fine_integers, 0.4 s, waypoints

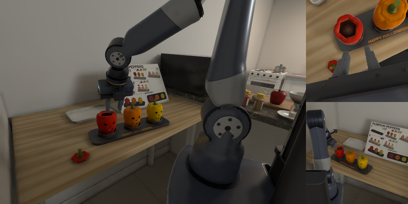R 433 -17 1016, 31 -27 -91, -65 -76 1, 34. Base. Camera 116 431 1237, 32 -89 -33, -93 -35 5
43339,-1750,101624,27538,-10087,5881,3417,0,0,0

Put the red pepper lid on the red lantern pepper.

44744,11104,98148,29320,-6086,6118,3417,6,1,0
